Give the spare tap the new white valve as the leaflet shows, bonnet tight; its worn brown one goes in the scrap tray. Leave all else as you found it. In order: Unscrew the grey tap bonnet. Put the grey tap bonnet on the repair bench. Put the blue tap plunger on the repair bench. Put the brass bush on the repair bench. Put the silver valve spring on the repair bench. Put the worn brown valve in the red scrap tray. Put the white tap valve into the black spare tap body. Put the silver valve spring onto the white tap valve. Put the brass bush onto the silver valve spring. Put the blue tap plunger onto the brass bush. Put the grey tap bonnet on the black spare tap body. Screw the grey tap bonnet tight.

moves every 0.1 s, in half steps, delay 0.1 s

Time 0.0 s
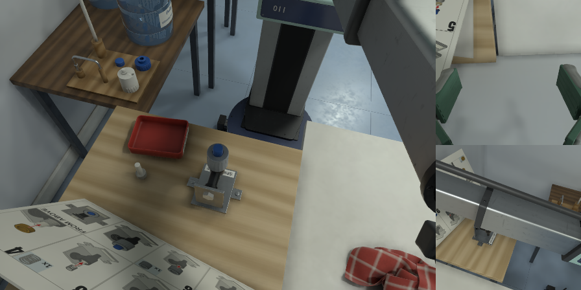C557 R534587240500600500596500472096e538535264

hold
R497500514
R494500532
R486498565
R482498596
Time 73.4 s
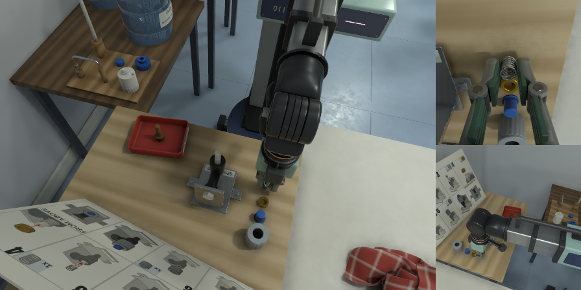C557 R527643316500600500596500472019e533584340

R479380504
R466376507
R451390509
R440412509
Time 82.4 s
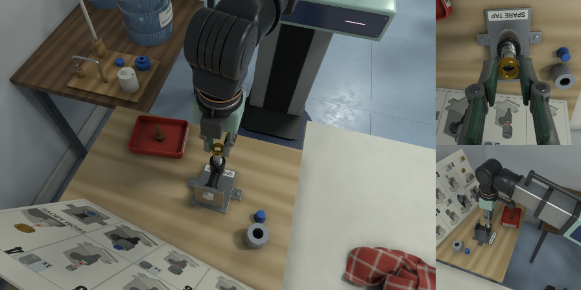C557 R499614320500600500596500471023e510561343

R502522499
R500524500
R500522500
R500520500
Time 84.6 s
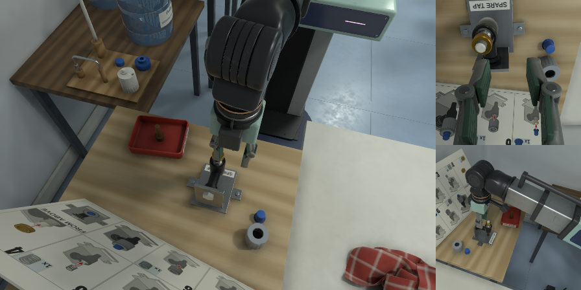C557 R505613314500600500596500471038e515559337

R573548432
R563570442
R547586457
R528596473
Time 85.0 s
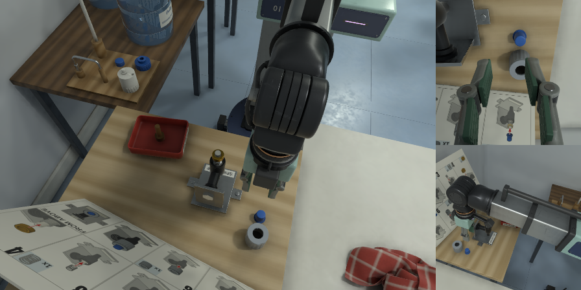C557 R519622301499600500596501471035e526565326

R517594485
R506584494
R502562499
R500534500
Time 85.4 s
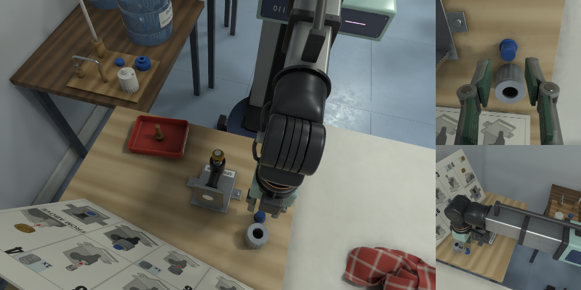C557 R522636299500600500596500471035e529579322

R500514500
hold
hold
hold
R500510500
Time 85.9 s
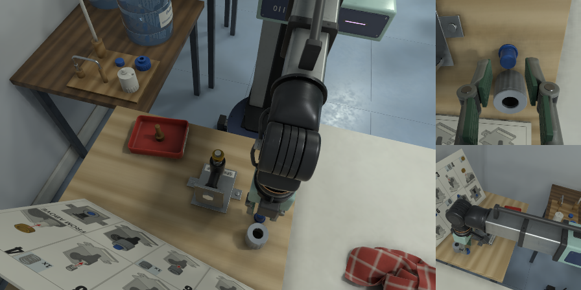C557 R522641299500600500596500471035e529583323

R498522501
R498534501
R500538500
R500528500
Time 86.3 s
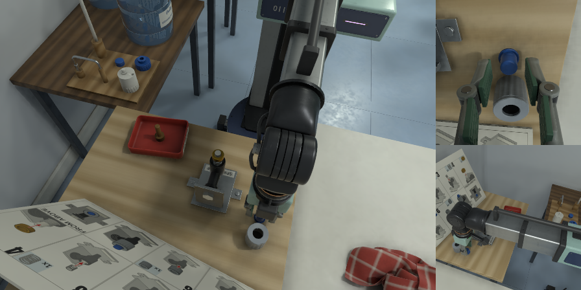C557 R522645299500600500596500471035e528585323

hold
R500504500
R500500500500500500481
hold
R500500500
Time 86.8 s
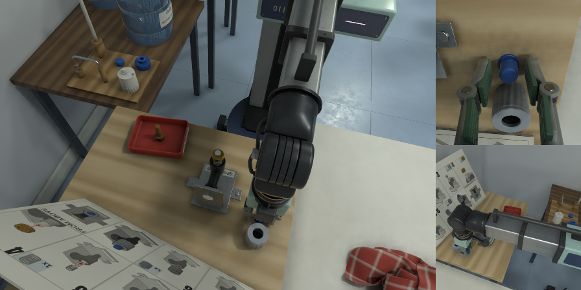C557 R522647299500600500596500471035e528588323

hold
hold
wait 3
R500476500
R500448500
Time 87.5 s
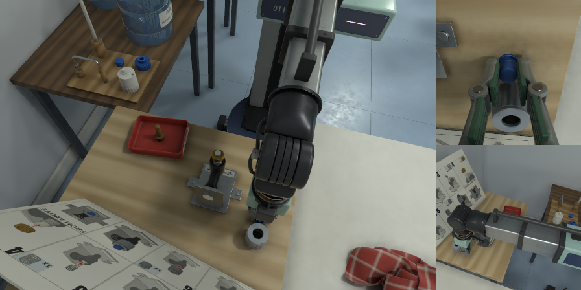C557 R522647299500600500596500471018e528588323

R499418503
R494400506
R487390513
R478386521
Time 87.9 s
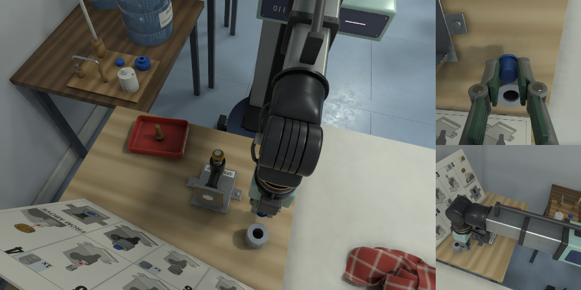C557 R521635299500600500596500471018e528578323

R468396532
R460412539
R453434543
R453454545
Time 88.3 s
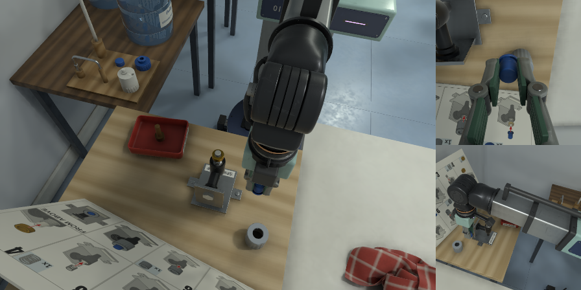C557 R516617304500600500596500471018e524562327

R453468545
R453480545
R452486544
R453494543
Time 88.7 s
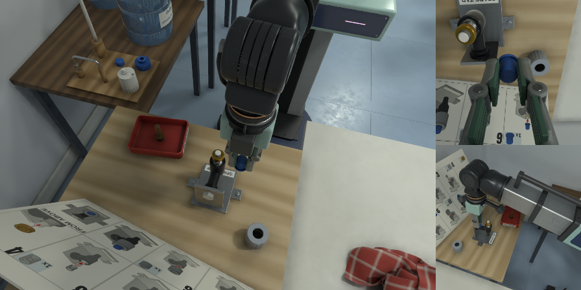C557 R508610311500600500596500471018e517557335

R457508541
R464520536
R475524525
R488518512
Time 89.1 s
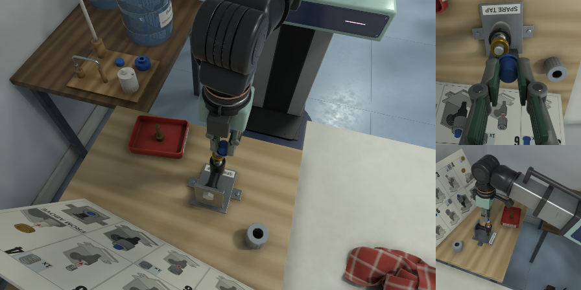C557 R501611319500600500596500471018e511557341

R497510502
hold
hold
hold
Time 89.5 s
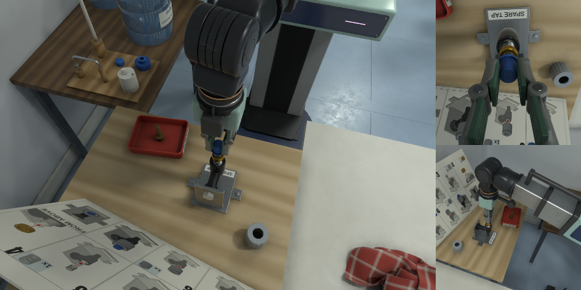C557 R499613320500600500596500471018e510559342

R500506500
R500512500
R500512500
R500508500
R500510500
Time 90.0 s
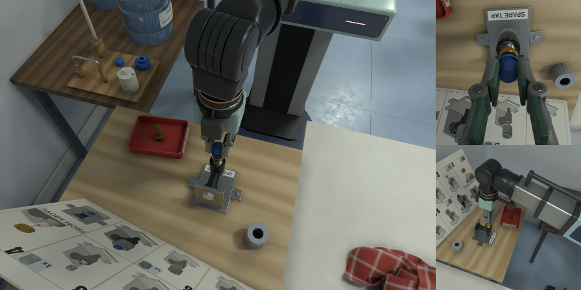C557 R499615320500600500596500471018e510561342

R500514500
R500514500
hold
hold
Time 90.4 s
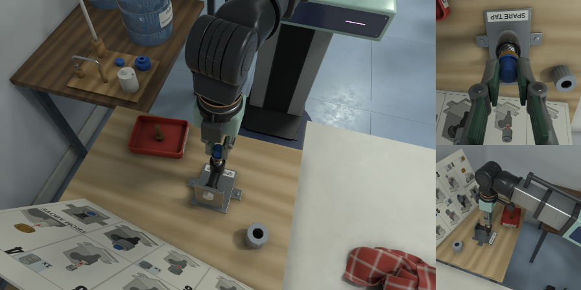C557 R499617320500600500596500471018e510562342

hold
R500500500500500500516
hold
hold
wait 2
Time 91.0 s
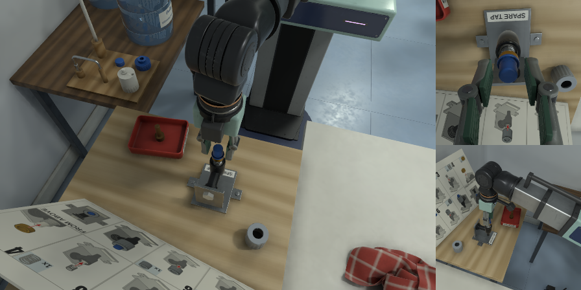C557 R499617320500600500596500471034e510562342

hold
R500490500
R500470500
R507456489500500500504
R520454467
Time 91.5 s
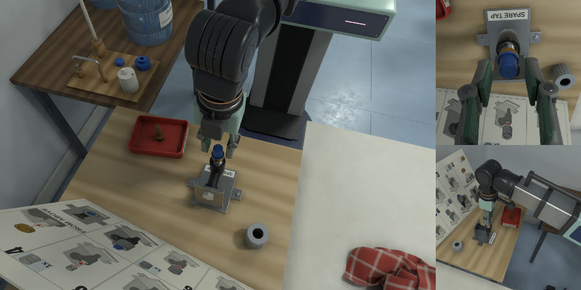C557 R499614320500600500596500471034e510561342

R537466438500500500511
R551482415
R560500402500500500506
R563518396
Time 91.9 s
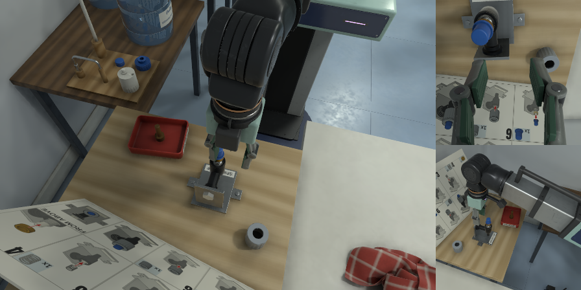C557 R506608309500600500596500471049e514555334

R562540398499500498506
R556564407
R542586427
R527602453
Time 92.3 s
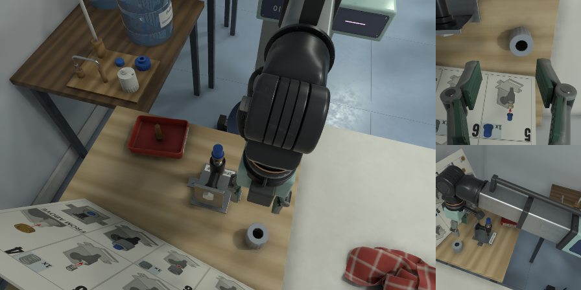C557 R515614294500600500596500471058e522560317

R516602476
R508590490500498500500
R502564496
R500536500
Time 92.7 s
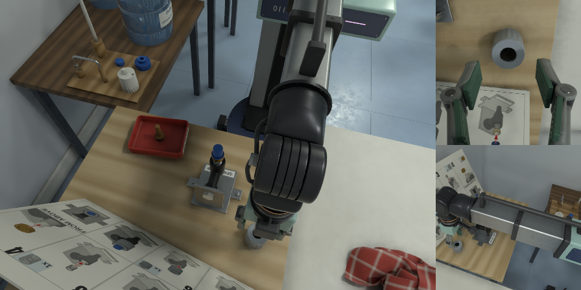C557 R519633287500600500596500472058e525575311

hold
hold
hold
hold
R499508498
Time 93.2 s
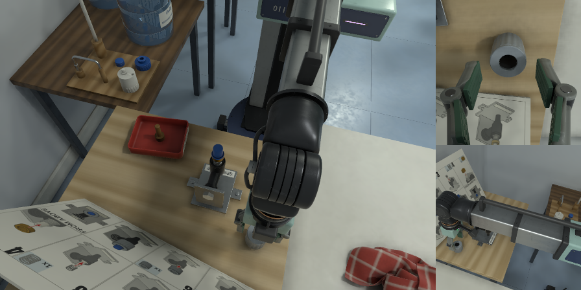C557 R519636287500600500596500472058e525579311

R499518498
R500534500
R500544500
R500546500
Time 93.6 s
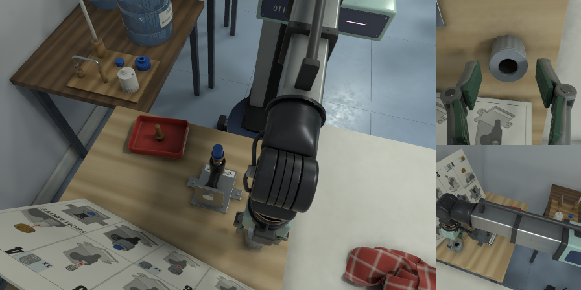C557 R518640287500600500596500472058e525581311

R500540500
hold
R500512500
R500502500
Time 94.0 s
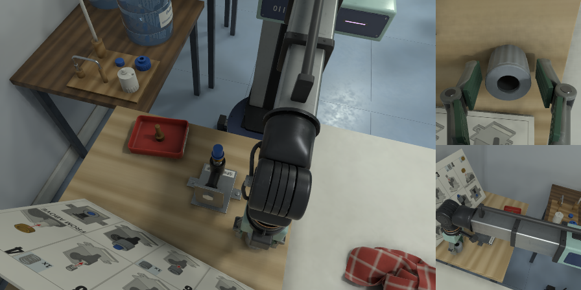C557 R518646287500600500596500472058e525587311

R500500500500500500481
hold
hold
hold
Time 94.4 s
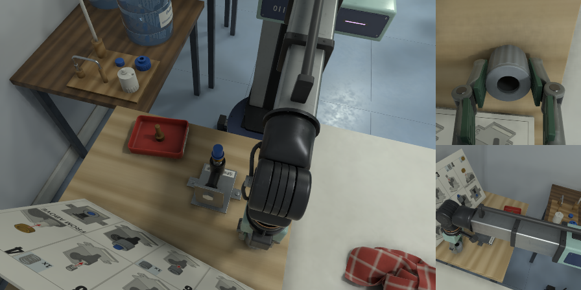C557 R518646287500600500596500472041e525587311

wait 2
R500476500
R498448501
R498416504
R495398508
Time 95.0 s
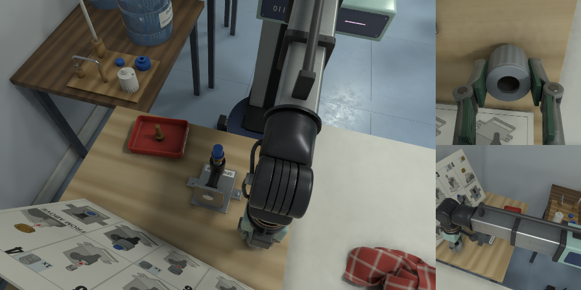C557 R518642287500600500596500472041e525584311

R491384515
R485380526500494500500
R477390540500464500500
R472404550500430500500
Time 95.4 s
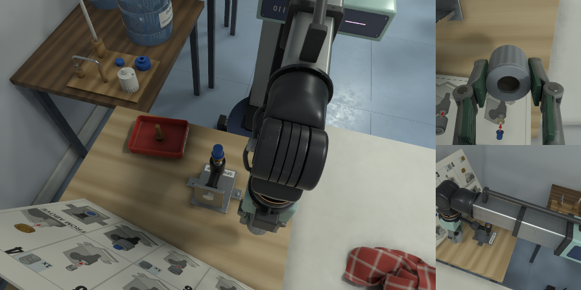C557 R517623290500600500596500473041e524568314

R466426556500404500500
R465444557500396500500
R466460559500394500500
R467470558500392500500
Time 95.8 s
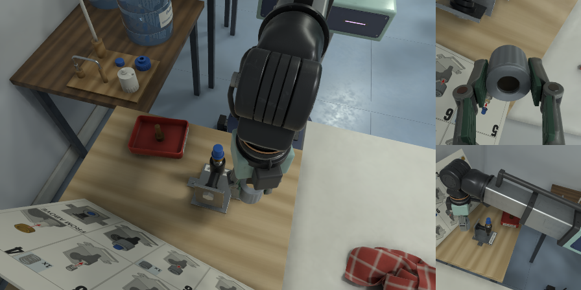C557 R512609299500600500598500521041e520556322

R467480558501392502500
R466486556501392502500
R465490557501392502500
R466496556500392500500
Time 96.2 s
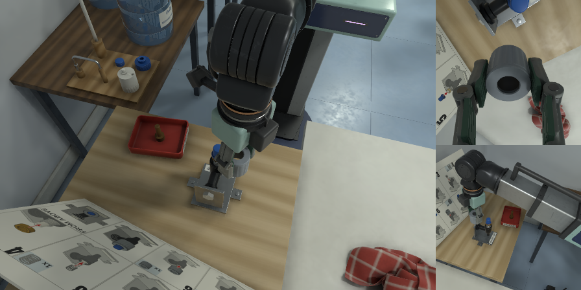C557 R506605309500600500565500576041e515552332

R468508555500392500500
R473520547500392500500
R482522532501392502500
R491518515501398502500
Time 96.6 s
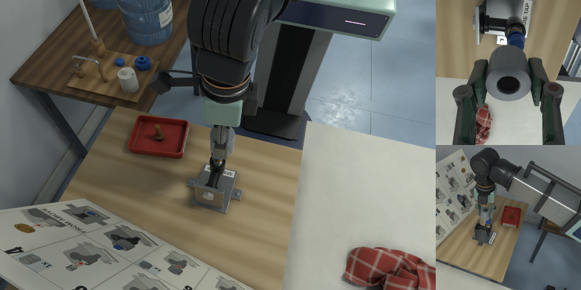C557 R500605318500600500506500600041e511553341

R498510504501428502500
hold
R500502500
hold
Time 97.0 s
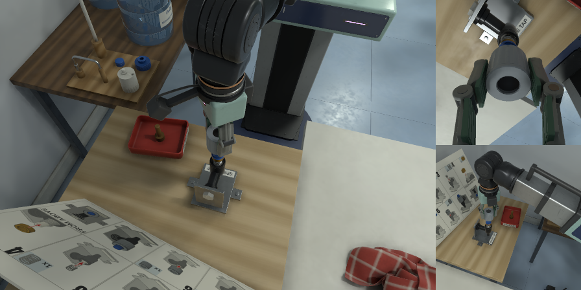C557 R499608320500600500460500592041e510555342

hold
R500508500
R500518500
R499532498
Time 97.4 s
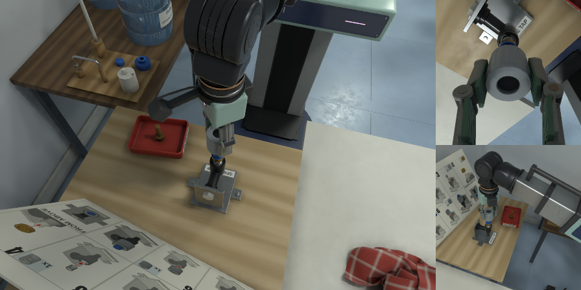C557 R499608320500600500459500591041e510555342

R499542498
R500548500
R500546500
R501540502
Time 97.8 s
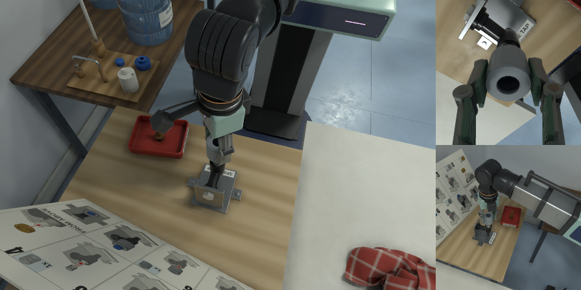C557 R499616320500600500459500591041e510561342

R500530500
R500526500
R500522500
R500514500
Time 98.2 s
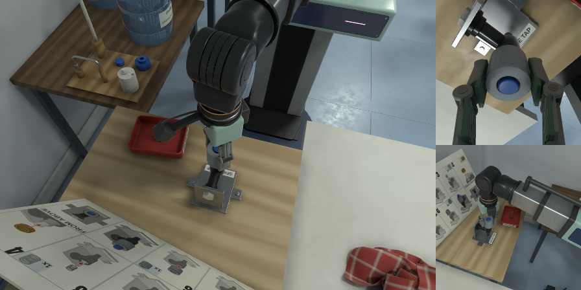C557 R499621320500600500459500591041e510566342

hold
hold
R500502500500544500490
R500502500500590500490
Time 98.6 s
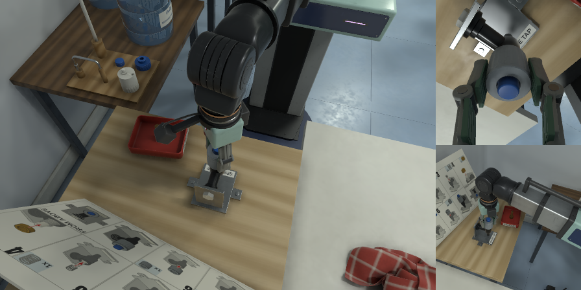C557 R499622320500600500460500592041e510567342

R500502500500624500490
R500502500500634500500
R500502500500636500500
R500504500500636500500
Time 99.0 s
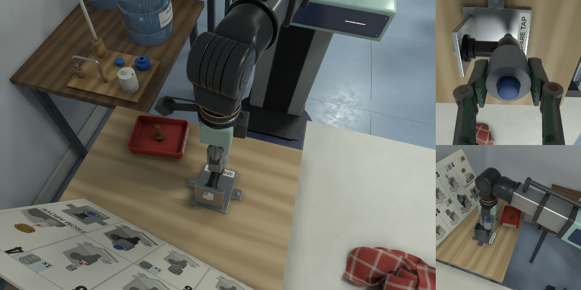C557 R499623320500600500530500595040e510567342

R500504500500636500500
R500504500500636500500
R500504500500636500500
R500504500500636500500
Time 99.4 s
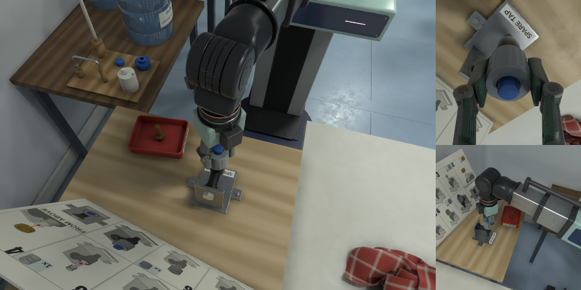C557 R499623320500600500590500543040e510567342

R500504500500636500500
R500504500500636500500
R500504500500636500500
R500504500500636500500
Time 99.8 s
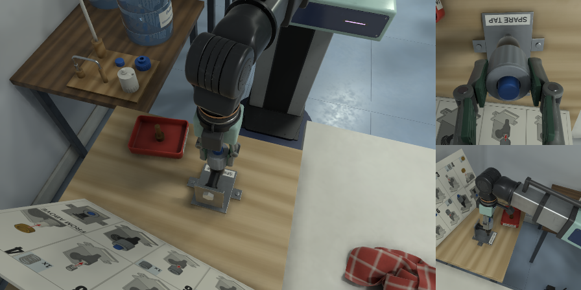C557 R499623320500600500593500464040e510567342

R500504500500634500500
R500504500500634500500
R500504500500636500500
R500504500500636500500
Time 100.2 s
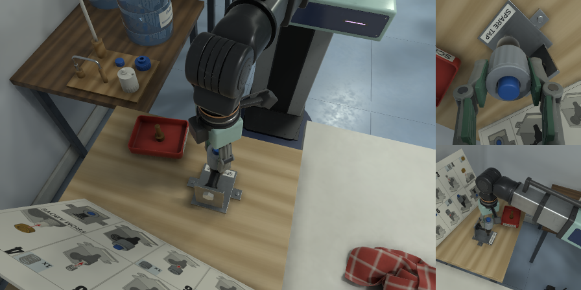C557 R499623320500600500538500407040e510568342

R500504500500636500500
R502504499500636500500
R502504499500636500500
R502504499500636500500
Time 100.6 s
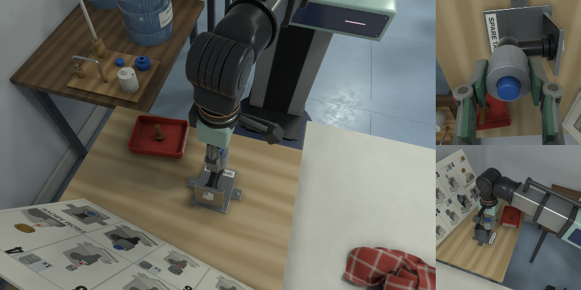C557 R499623320500600500467500405040e510568343

R502504499500636500500
R500504500500628500500
R500504500500590500500
hold
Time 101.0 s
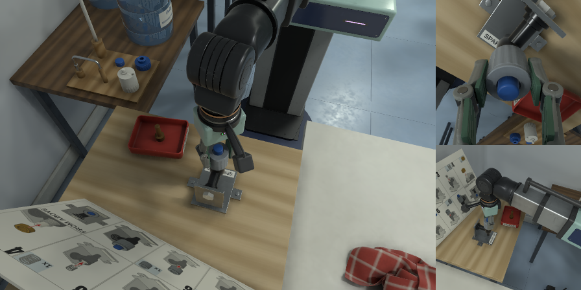C557 R499623320500600500406500466040e510568343

R502504499502516499500
hold
hold
hold
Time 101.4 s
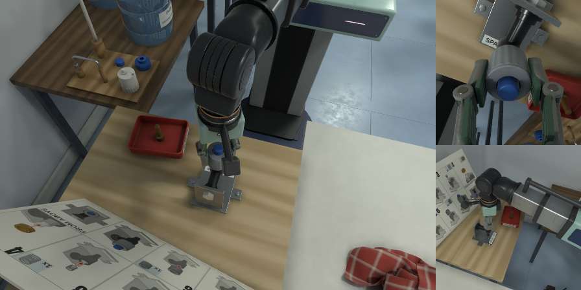C557 R499623320500600500402500479040e510568342

R500504500500498500513
hold
hold
R500500500
R500500500500492500500
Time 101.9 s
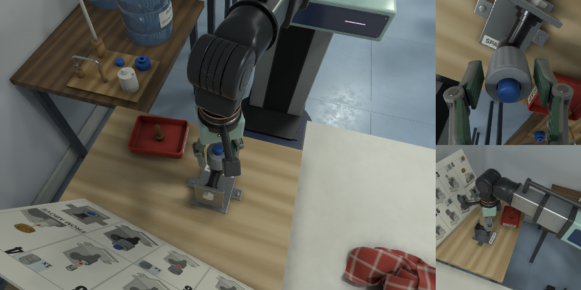C557 R499623320500600500402500478053e510568343

R500500500500454500500
R500500500500412500500
R500498500500380500500
R500498500500368500500
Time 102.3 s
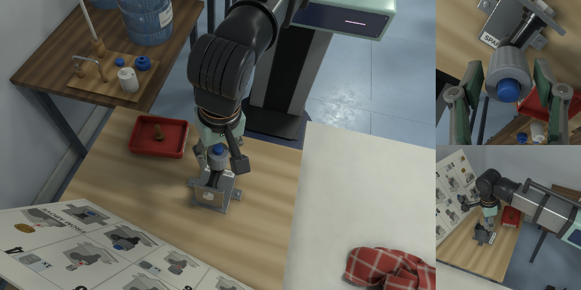C557 R499623320500600500410500456053e510568343

R500500500502364499500
R500500500502364499500
R500500500500364500500
R500500500500366500500
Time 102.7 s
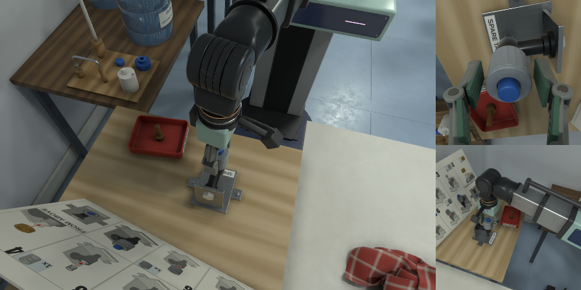C557 R499623320500600500469500405053e510568342

R500500500500366500500
R500500500500364500500
R500500500500364500500
R500500500500364500500
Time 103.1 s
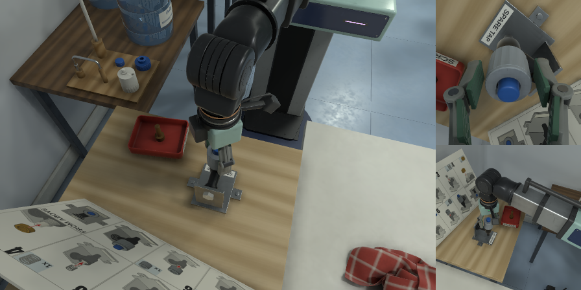C557 R499623320500600500539500408053e510568343

R500500500500364500500
R500500500500364500500
R500500500500364500500
R500500500500366500500
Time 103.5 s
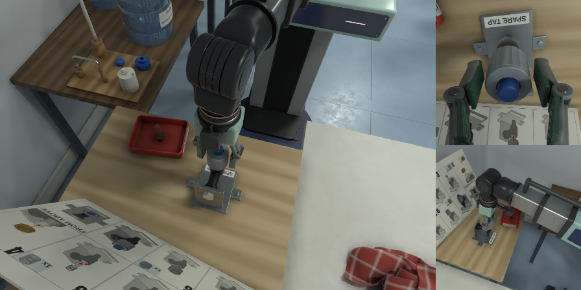C557 R499623320500600500597500476053e510568343

R500500500500366500500
R500500500500364500500
R500500500500364500500
R500500500500364500500
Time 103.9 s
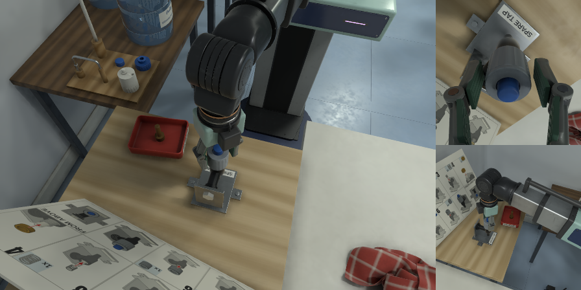C557 R499623320500600500584500554053e510568343

R500500500500364500500
R500500500500364500500
R500500500500366500500
R500500500500372500500
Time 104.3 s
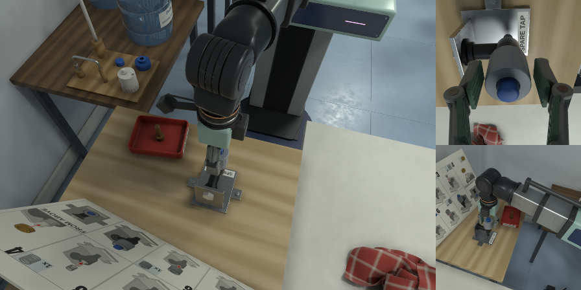C557 R499623320500600500518500598053e510568342

R500500500500410500500
hold
hold
R500500500498496501460
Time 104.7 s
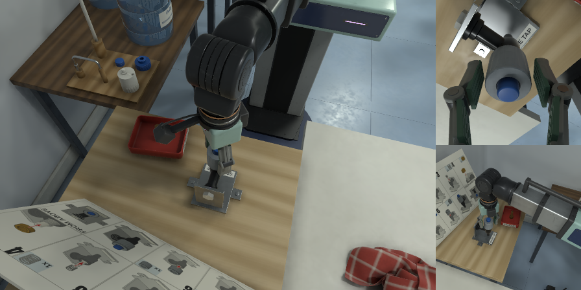C557 R499623320500600500460500592053e510568342

R500500500498500501460
R500500500500500500460
R500500500500500500460
R500500500500500500490
